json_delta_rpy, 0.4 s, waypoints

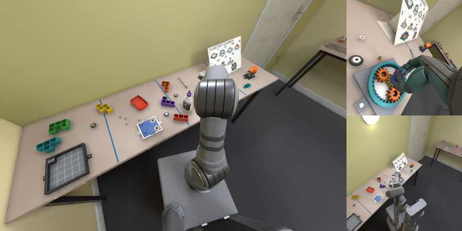R 476 -227 71, -1 1 -100, 56 -83 -2, 31, tips 12 17 104, 20 61 106, 5 62 106. Base. Camera 9 142 586, 55 -13 -82, -23 -97 0

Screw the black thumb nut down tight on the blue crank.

{"arm": {"position": {"x": 1.1, "y": -1.8, "z": 2.5}, "rotation": {"roll": -0.4, "pitch": -0.4, "yaw": 43.6}, "thumb": {"thumb_x": 0.1, "thumb_y": -0.3, "thumb_z": 0.0}, "index": {"index_x": 0.0, "index_y": 0.1, "index_z": 0.0}, "middle": {"middle_x": 0.0, "middle_y": 0.1, "middle_z": 0.0}}, "base": {"forward": 0.0, "left": 0.1, "turn_left": 0.0}}
